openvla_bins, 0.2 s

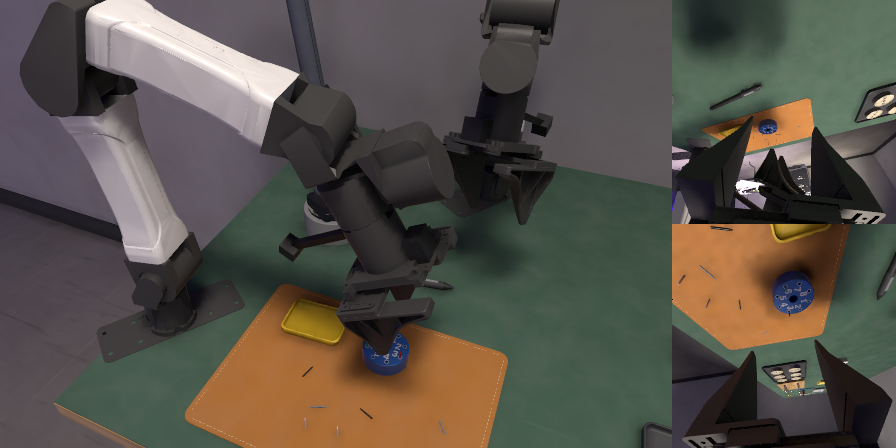R 62 112 605, 47 79 40, 38 -59 71, 75. L 217 -22 702, -15 96 25, 61 29 -74, 75. Camera 567, -2 -78 -62

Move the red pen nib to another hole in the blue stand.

136 134 136 129 129 126 255 128 128 128 129 129 128 255
